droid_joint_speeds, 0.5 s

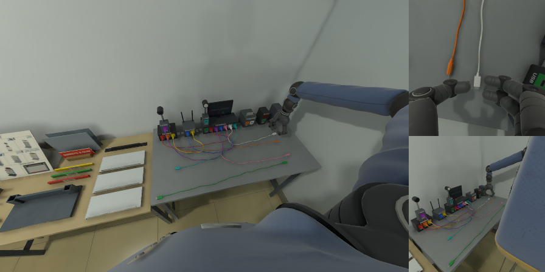R joints 79 67 -102 79 -68 -2 92, 707 -710 826, 0 -4 -100, 98 17 -1, 22, tips 0 -23 158, 15 22 160, -15 21 160. Torso joints 808. Base. Head -12 50. Camera 131 -26 1619, 62 -13 -77, -21 -98 -1

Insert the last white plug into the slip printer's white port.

[-0.06, -0.06, -0.01, -0.09, 0.02, 0.01, 0.00, 0.85, 0.000, 0.000, 0.000, 0.000, 0.000, 0.000, 0.000, 0.000, 0.000, 0.000, 0.000, 0.000, 0.000, 0.00, 0.00]
